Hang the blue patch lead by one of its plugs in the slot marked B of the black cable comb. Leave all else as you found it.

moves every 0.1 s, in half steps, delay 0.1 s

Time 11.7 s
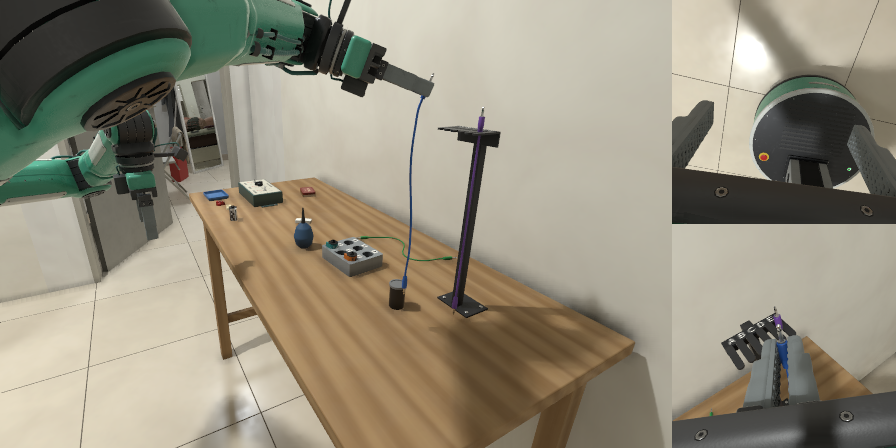C522 R534502396594535497497500400008e463492306 L399576437501600500554499416110e334561490

hold
hold
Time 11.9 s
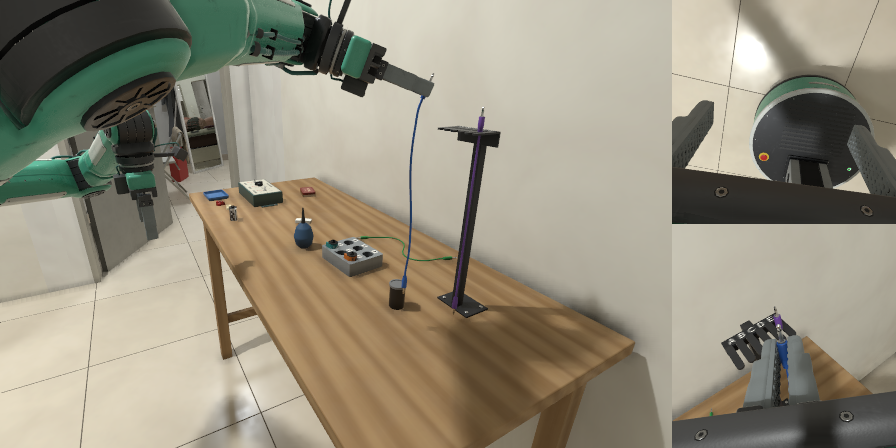C522 R534502396594535497497500400008e463492306 L399576437501600500554499416110e334561490

hold
hold
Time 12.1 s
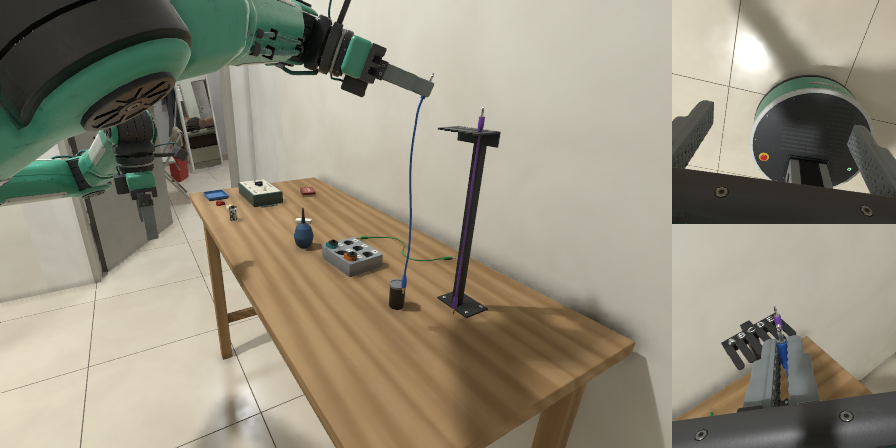C522 R534502396594535497497500400008e463492306 L399576437501600500554499416110e334561490

hold
hold
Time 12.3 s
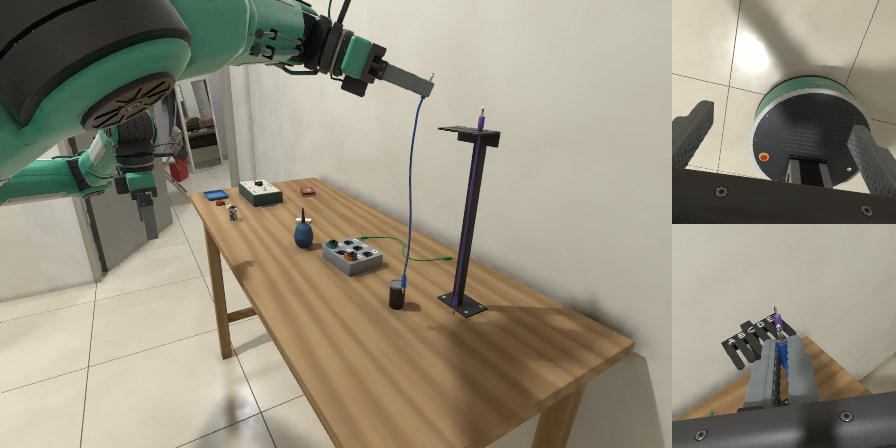C522 R534502396594535497497500400008e463492306 L399576437501600500554499416110e334561490

hold
R503504503498500492500
R509508509499500483500
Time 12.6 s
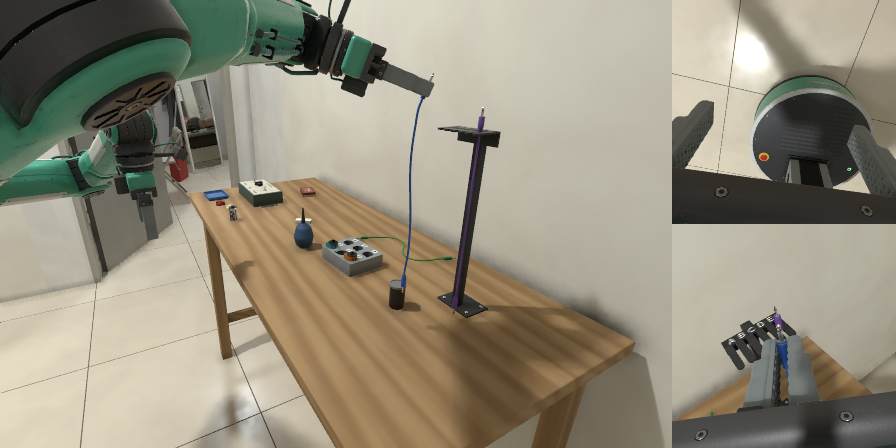C522 R534502396594535497497500400008e463492306 L399576437501600500554499416110e334561490

R516514515500500476500
R521518517499498474500
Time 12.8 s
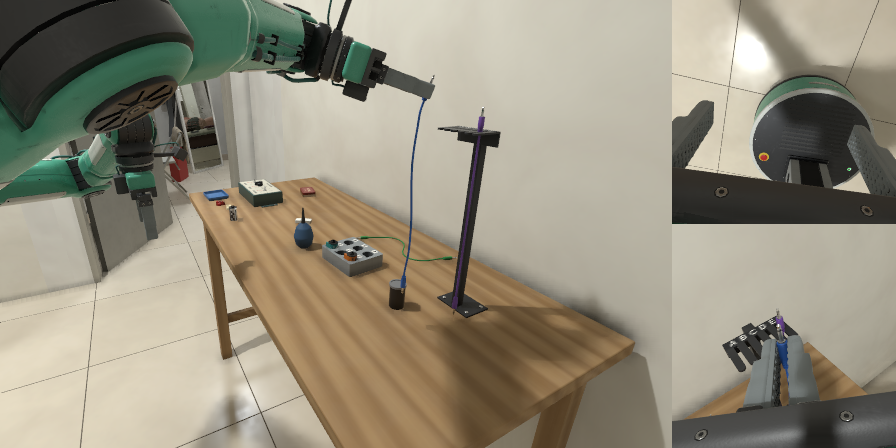C522 R535503397596529497497500400008e463493307 L399576437501600500554500416110e334561490

R525522517498500472500
R528520518500500471500
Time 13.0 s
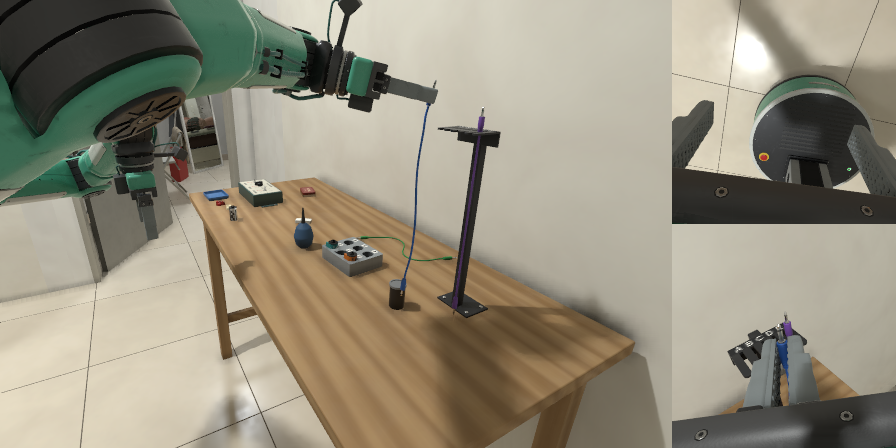C522 R536504399597522497497500400008e464494309 L399576437501600500554499416110e334561490

R531520519500498476500
R531520519500498480500
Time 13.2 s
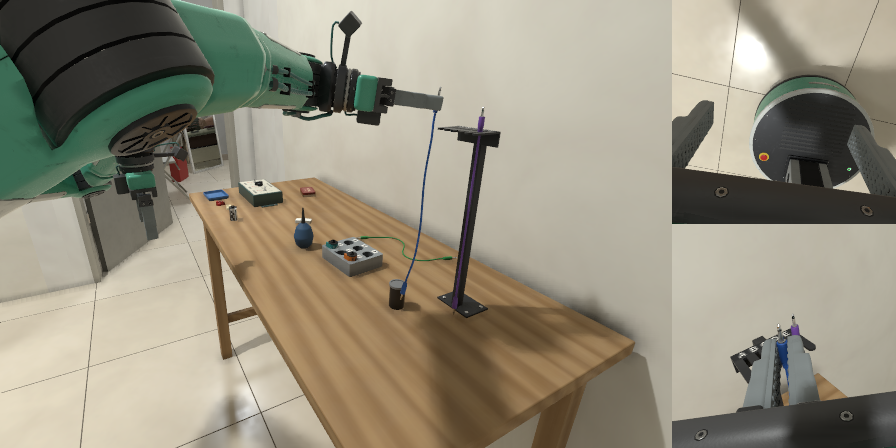C522 R540507401599510497497500400008e464497312 L399576437501600500554500416110e334561490

R532516516499500489500
R532512516499500494500
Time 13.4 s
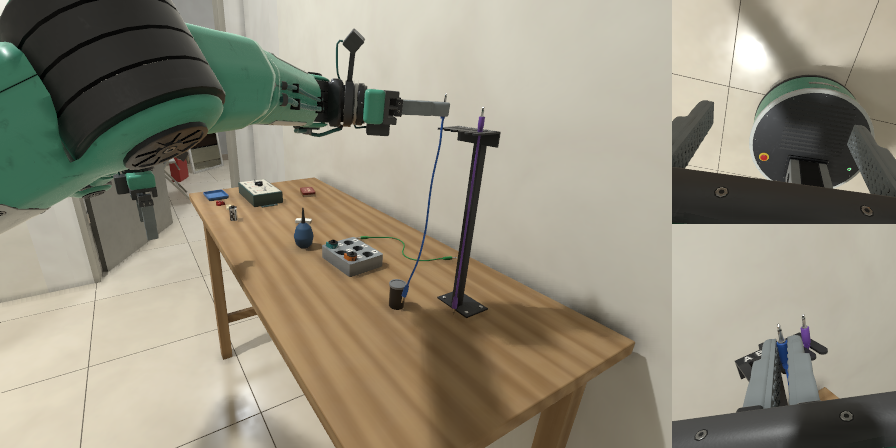C522 R544509404600502497497500400008e465500315 L399576437501600500554500416110e334561490

R527506512
R519506509
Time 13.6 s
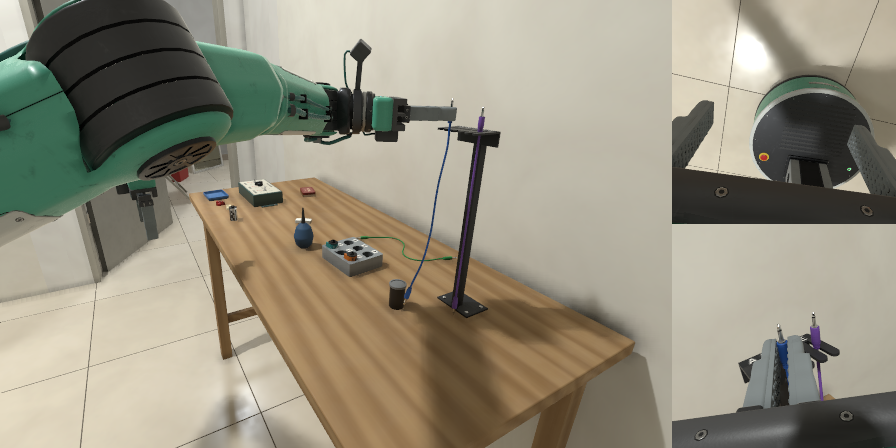C522 R548511406600500497497500400008e465502318 L399576437501600500554500416110e334561490

R511504504
R507504501
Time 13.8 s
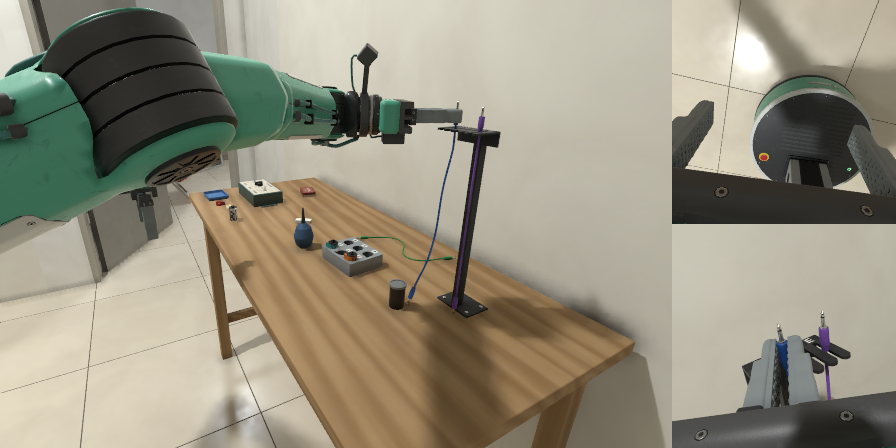C522 R550512407600500497497500400008e465504320 L399576437501600500554500416110e334561490

R504502498
hold
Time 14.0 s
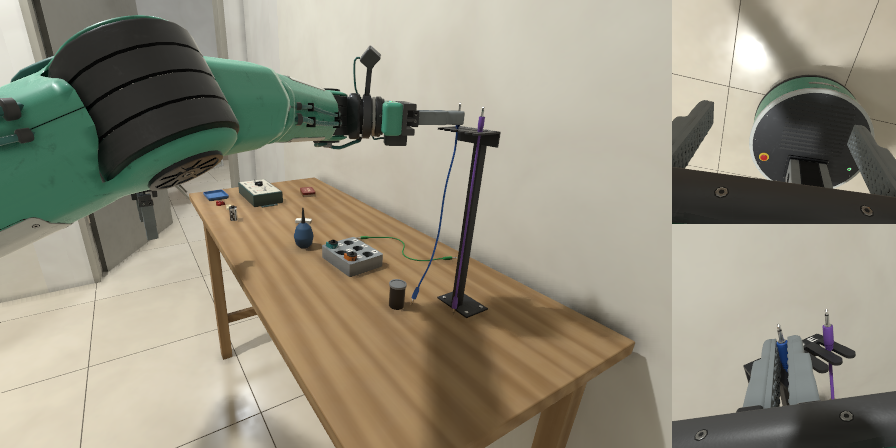C522 R551512407600500497497500400008e465505321 L399576437501600500554499416110e334561490

hold
hold
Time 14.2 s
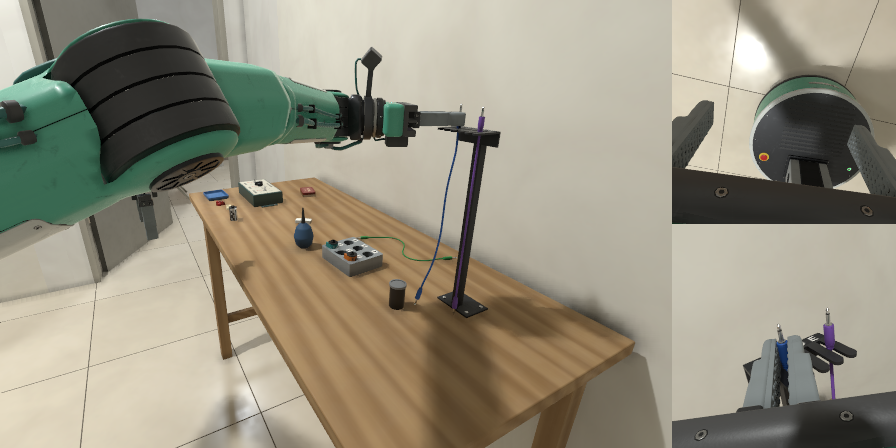C522 R551513408600500497497500400008e465505321 L399576437501600500554499416110e334561490

hold
hold
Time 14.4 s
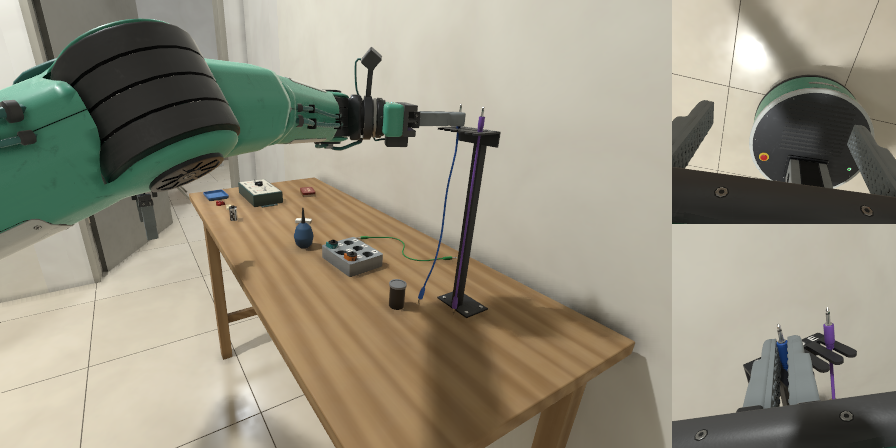C522 R551513408600500497497500400008e465505321 L399576437501600500554499416110e334561490

hold
hold
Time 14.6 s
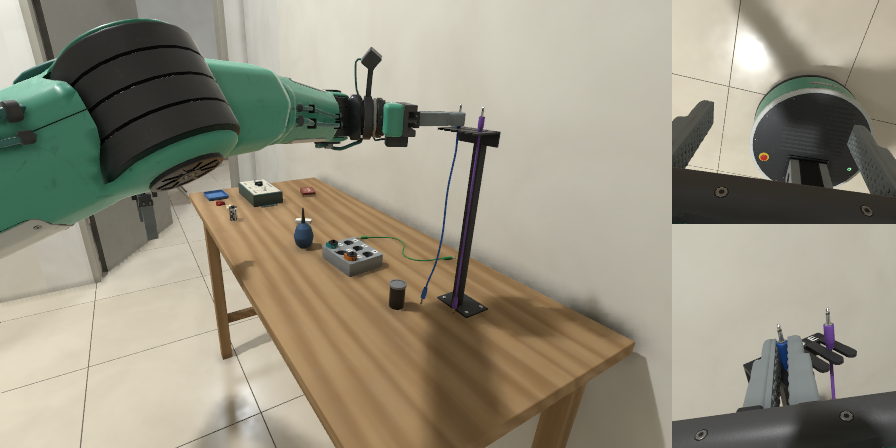C522 R551513408600500497497500400008e465505321 L399576437501600500554499416110e334561490

hold
hold
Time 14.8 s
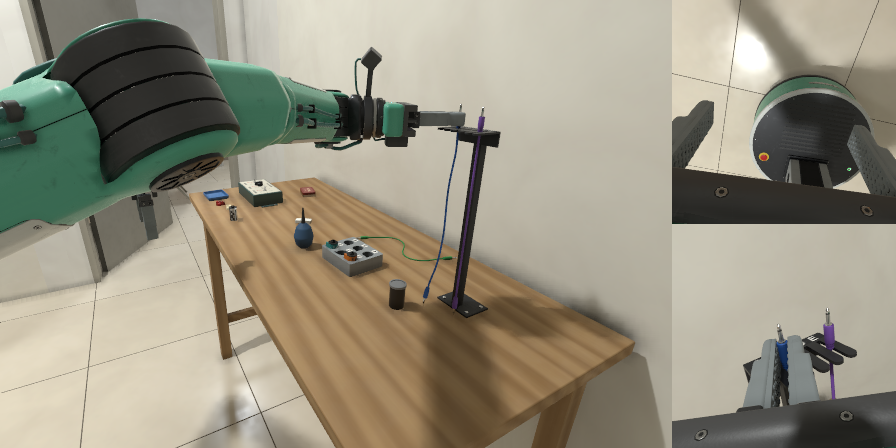C522 R551513408600500497497500400008e465505321 L399576437501600500554499416110e334561490

hold
hold
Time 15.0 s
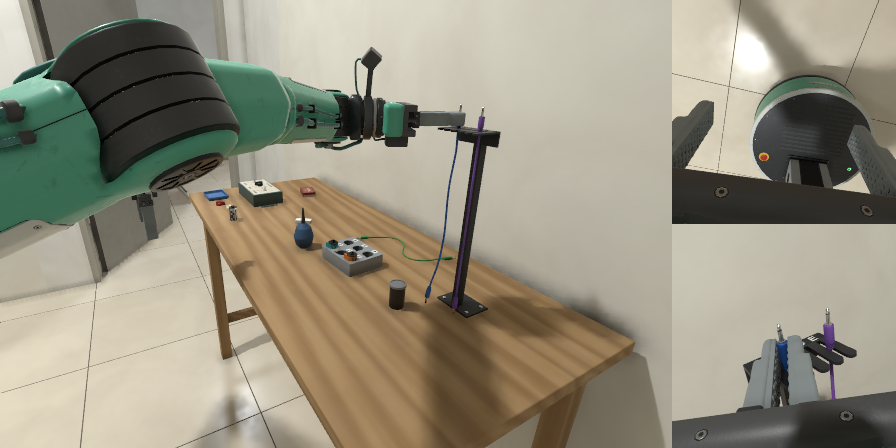C522 R551513408600500497497500400008e465505321 L399576437501600500554499416110e334561490

hold
hold
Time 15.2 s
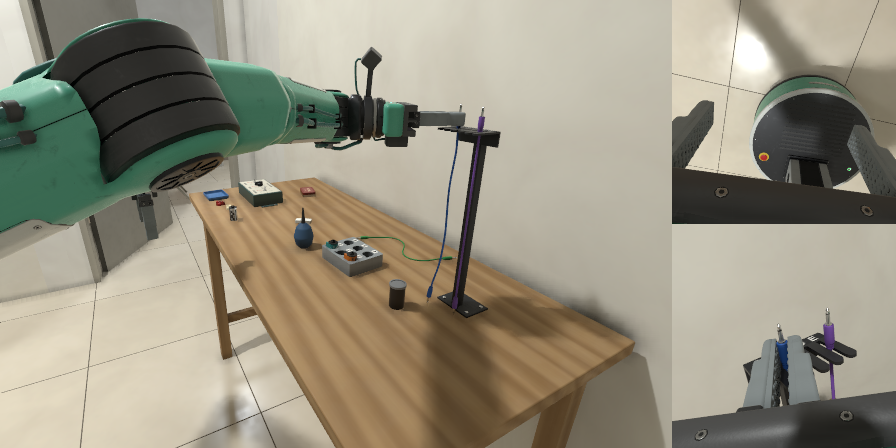C522 R551513408600500497497500400008e465505321 L399576437501600500554499416110e334561490

hold
hold
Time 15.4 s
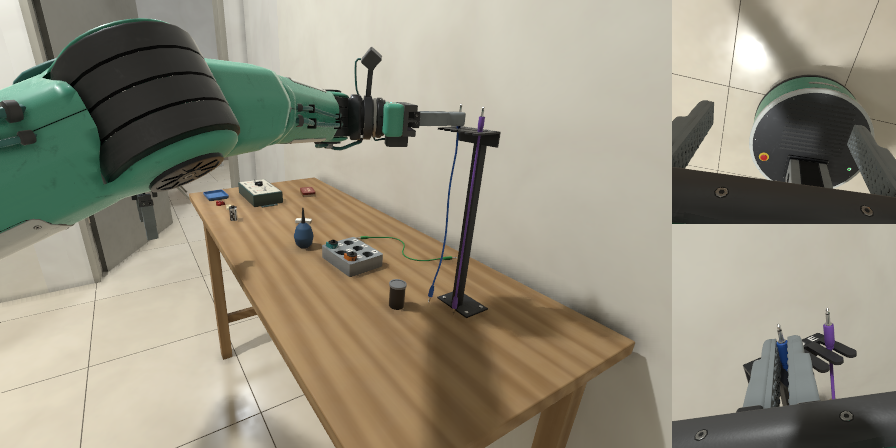C522 R551513408600500497497500400008e465505321 L399576437501600500554499416110e334561490

hold
hold
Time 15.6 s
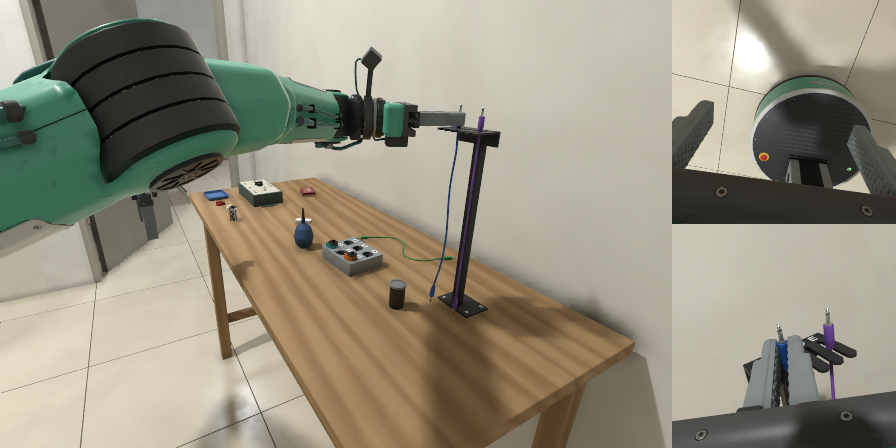C522 R551513408600500497497500400008e465505321 L399576437501600500554499416110e334561490

hold
hold
